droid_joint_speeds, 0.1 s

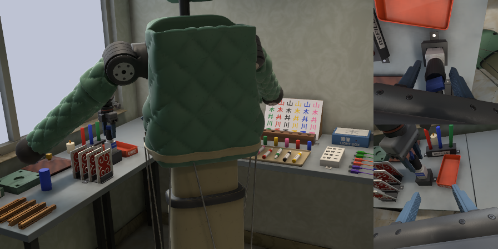R joints 54 36 -80 131 34 -56 -145, 569 103 231, 37 66 -65, 87 -49 0, 66. L joints 22 47 -32 123 54 -108 169, 597 294 148, 0 0 -100, -85 -52 1, 59. Torso joints 875. Base. Camera -1462 374 771, 93 -22 -28, -24 -97 -5

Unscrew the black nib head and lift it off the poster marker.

[0.00, 0.00, 0.00, 0.00, 0.00, 0.00, 0.00, 0.40, 0.12, 0.15, -0.21, 0.03, 0.04, 0.13, -0.93, 0.46, 0.001, 0.000, 0.000, 0.00]
